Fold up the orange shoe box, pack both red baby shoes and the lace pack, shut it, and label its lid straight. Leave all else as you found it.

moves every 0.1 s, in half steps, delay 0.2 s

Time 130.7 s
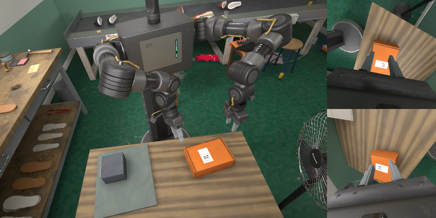C546 R504682378524589461454546576041e456584368 L566678389500600500528500404040e603585431

hold
L501500502
hold
hold
hold
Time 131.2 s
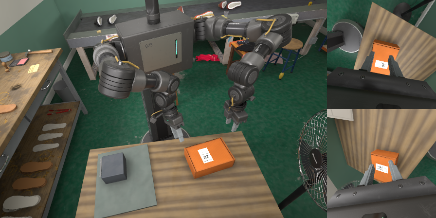C546 R504682377524589461454546576041e456584368 L566678389500600500528500404040e603585431

hold
hold
hold
hold
hold
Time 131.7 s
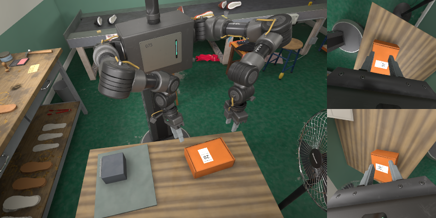C546 R504682377524589461454546576041e456584368 L566678389500600500528500404040e603585431

hold
